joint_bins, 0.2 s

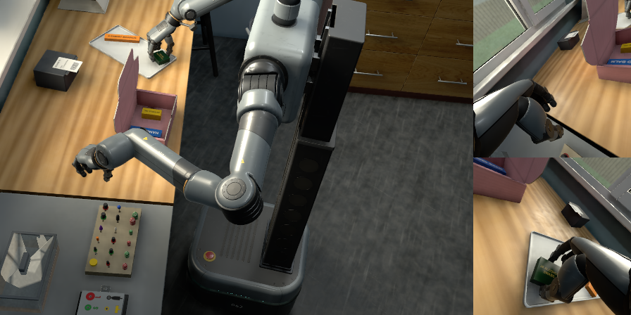R joints 6 81 -36 110 80 -29 -16, 489 -357 784, 0 0 -100, 79 62 0, 29, tips 17 14 124, 26 75 125, 6 44 72, -13 40 65. L joints -15 80 -6 127 68 -42 11, 466 319 883, -3 -8 -100, -90 43 0, 39, tips 16 -19 124, 26 -74 125, 6 -74 125, -15 -75 121. Torso joints 657. Base. Camera 30 1249 2095, 5 -67 -74, -98 -19 11

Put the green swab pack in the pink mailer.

126 138 136 137 135 125 131 69 128 128 128 128 128 128 128 128 128 128 128 128 128 128 128 128 128 128 128 104 128 128 128 128 128 128 128 128 128 128 128 128 128 128 128 128
